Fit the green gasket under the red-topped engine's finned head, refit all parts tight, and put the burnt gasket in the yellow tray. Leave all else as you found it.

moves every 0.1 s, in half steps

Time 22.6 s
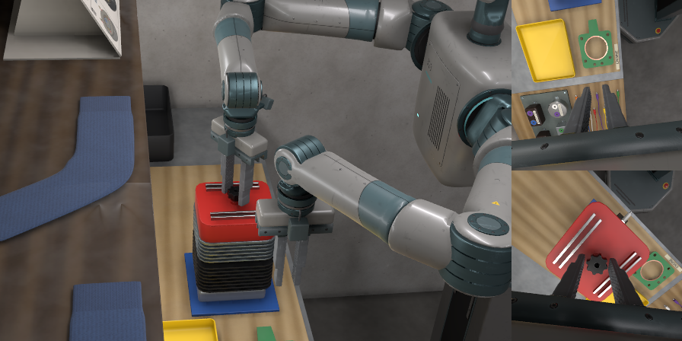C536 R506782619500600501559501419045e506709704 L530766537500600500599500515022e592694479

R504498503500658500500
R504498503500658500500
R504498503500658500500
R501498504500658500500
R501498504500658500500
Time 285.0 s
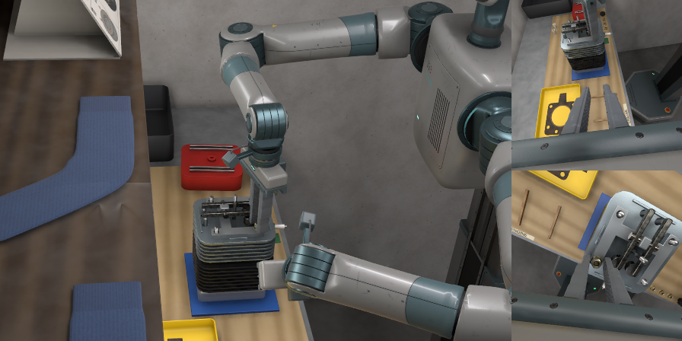C536 R519792607500600500447500585025e507728691 L528769542489571570599500515024e617717471

R502498502498344500500
R502498502498344500500
R504498503500344500500
R504498503500344500500e498480498
R502498502500344500500
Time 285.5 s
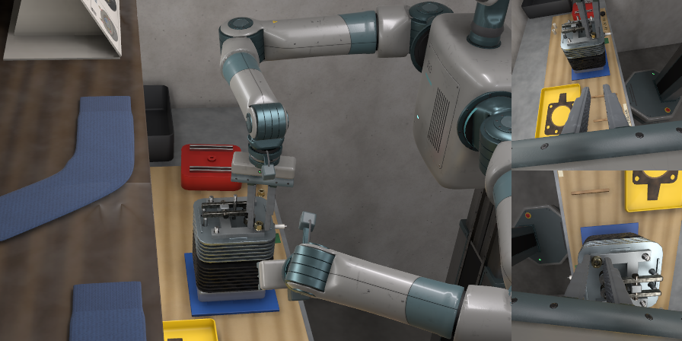C536 R520792607500600500400500497025e507724691 L528769542489571570599500515024e617717471

R502498502500346500500
R501498504500346500500
R502498502498344500500
R502498502498344500500
R502500502500344500500
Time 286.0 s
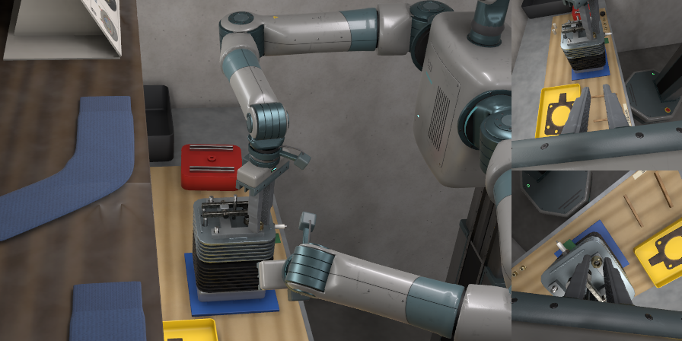C536 R519792607500600500451500413025e506721691 L528769542489571570599500515024e617717471

R502498502500344500500
R502498502500344500500
R502498502500344500500
R502498502500344500500
R504498503500348500500
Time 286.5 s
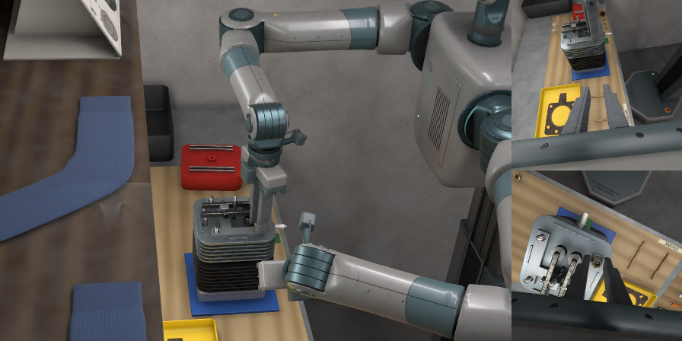C536 R519792607500600500551500414025e506719691 L528769542489571570599500515024e617717471

R504498503500382500500
R504498503500430500475
R502498502500504500500
R502498502500572500500
R502498502500620500500
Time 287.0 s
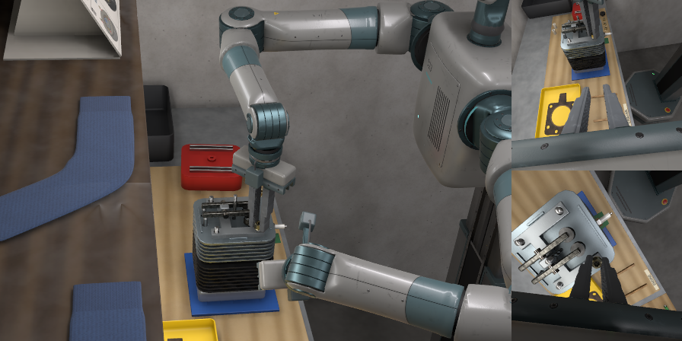C536 R520792607500600500579500438016e506718691 L528769542489571570599500515024e617717471

R502498502500644500500
R502498502500654500500
R502498502500656500500e500508498
R502498502500656500500
R501498504500656500500
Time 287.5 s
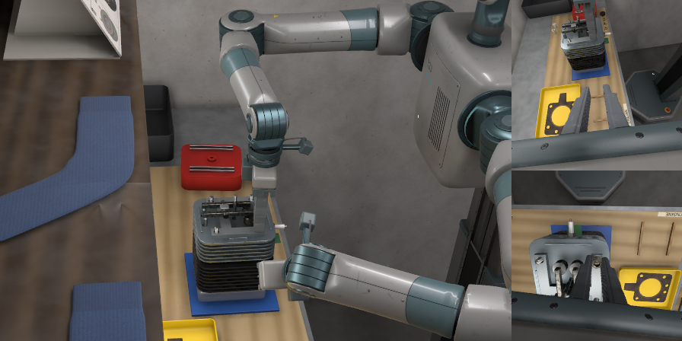C536 R520792607500600500491500400016e506720691 L528769542489571570599500515024e617717471

R501498504500656500500
R501498504500658500500
R501498504502658500500
R501498504502658500500
R501498504502658500500
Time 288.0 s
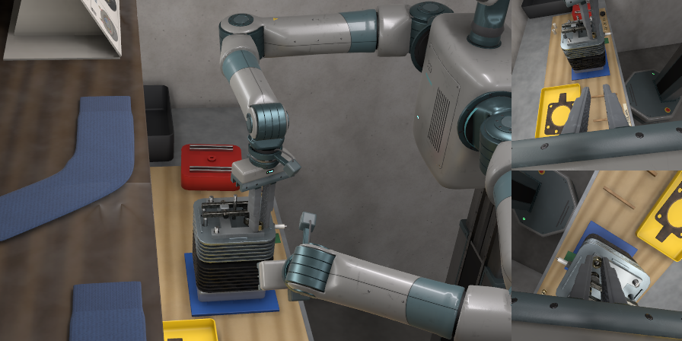C536 R520792607500600500409500458016e507723692 L528769542489571570599500515024e617717471

R502498502500656500500
R502498502500656500500
R502498502500656500500
R501498504500658500500
R501498504500658500500e502516498
